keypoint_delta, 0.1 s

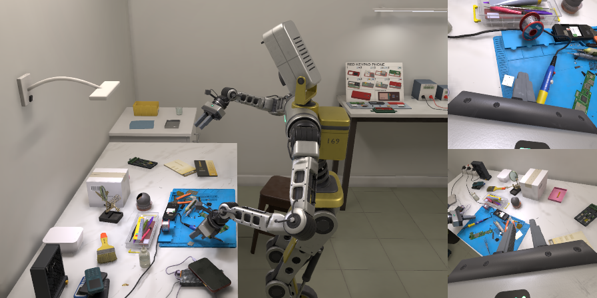R -111 695 1860, -66 57 -49, -59 0 80, 30. L -115 965 1379, -65 70 29, 40 0 92, 0. Base. Camera 991, 0 40 92, 100 0 0

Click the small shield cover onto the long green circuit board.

R500500500 L500483500501501505497501497 B500500500
